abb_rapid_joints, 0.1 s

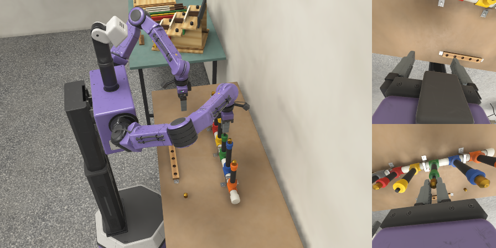R joints 127 40 56 98 88 95 25, 516 -195 1037, 0 0 -100, -13 -99 0, 18. L joints 143 23 51 120 -29 -72 81, 380 65 1020, 0 0 -100, -13 -99 0, 94. Torso joints 748. Base. Camera 93 -1251 2146, 16 71 -69, 97 -26 -4
T_ROB_R: MoveAbsJ [127.4,40.4,55.7,97.7,88.1,95.3,24.9], vmax, fine, tool0;
T_ROB_R: g_MoveTo 17.7;
T_ROB_L: MoveAbsJ [143.0,23.4,51.4,120.2,-29.5,-72.1,81.5], vmax, fine, tool0;
T_ROB_L: g_MoveTo 93.5;
Set_torso [747.5];
Set_base [0.0,0.0,0.0];

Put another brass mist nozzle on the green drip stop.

T_ROB_R: MoveAbsJ [126.2,40.8,55.4,98.3,87.6,93.7,25.9], vmax, fine, tool0;
T_ROB_R: g_MoveTo 0.0;
